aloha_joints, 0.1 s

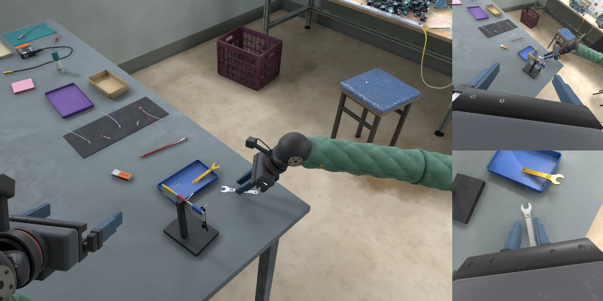R joints 66 28 -66 91 -118 62 -171, 932 16 26, 43 47 -77, 73 -68 0, 26. L joints 52 31 13 105 72 -110 166, 780 447 382, 59 -61 -53, -70 -71 4, 110. Torso joints 528. Camera 361 462 851, 60 -41 -69, -57 -82 0
[0.902, 0.539, 0.221, 1.833, 1.257, -1.913, 2.898, 1.00, 1.145, 0.495, -1.145, 1.581, -2.055, 1.077, -2.983, 0.24, 0.528]

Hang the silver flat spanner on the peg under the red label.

[0.902, 0.539, 0.221, 1.833, 1.257, -1.913, 2.898, 1.00, 1.142, 0.493, -1.149, 1.575, -2.055, 1.073, -2.990, 0.21, 0.528]
